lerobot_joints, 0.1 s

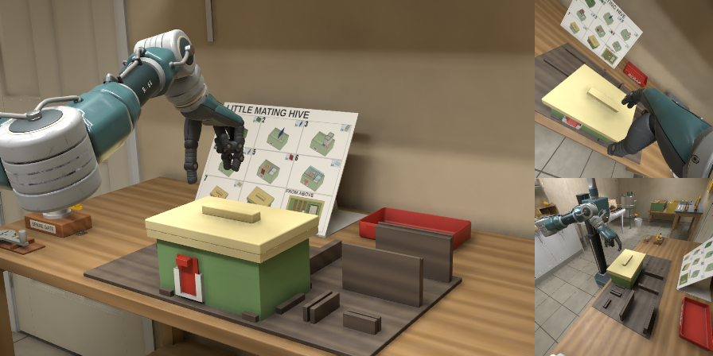R joints 121 93 -106 115 80 -70 24, 465 -394 268, 0 0 -100, 100 -1 0, 83, tips 15 -2 124, 24 96 126, 6 96 125, -10 41 66, -21 39 60. Torso joints 687. Base. Camera -405 -1173 553, 77 59 -25, 60 -80 -4
{"j1.pos": 120.8, "j2.pos": 92.5, "j3.pos": -105.8, "j4.pos": 114.7, "j5.pos": 80.2, "j6.pos": -70.1, "j7.pos": 24.0, "grip.pos": 87, "thumb_x.pos": 14.6, "thumb_y.pos": -2.3, "thumb_z.pos": 124.4, "index_x.pos": 24.1, "index_y.pos": 95.7, "index_z.pos": 125.9, "middle_x.pos": 6.3, "middle_y.pos": 96.0, "middle_z.pos": 125.3, "ring_x.pos": -9.9, "ring_y.pos": 40.5, "ring_z.pos": 66.2, "little_x.pos": -21.4, "little_y.pos": 38.6, "little_z.pos": 59.7, "t1.pos": 687.3, "forward.pos": 0.0, "left.pos": 0.0, "turn_left.pos": 0.0}

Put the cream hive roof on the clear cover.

{"j1.pos": 121.1, "j2.pos": 93.7, "j3.pos": -105.0, "j4.pos": 115.2, "j5.pos": 80.7, "j6.pos": -71.5, "j7.pos": 23.2, "grip.pos": 87, "thumb_x.pos": 14.7, "thumb_y.pos": -2.2, "thumb_z.pos": 124.5, "index_x.pos": 24.0, "index_y.pos": 95.9, "index_z.pos": 125.8, "middle_x.pos": 6.3, "middle_y.pos": 96.2, "middle_z.pos": 125.3, "ring_x.pos": -10.0, "ring_y.pos": 40.6, "ring_z.pos": 65.9, "little_x.pos": -21.0, "little_y.pos": 39.1, "little_z.pos": 59.4, "t1.pos": 687.3, "forward.pos": 0.2, "left.pos": 0.0, "turn_left.pos": 0.0}
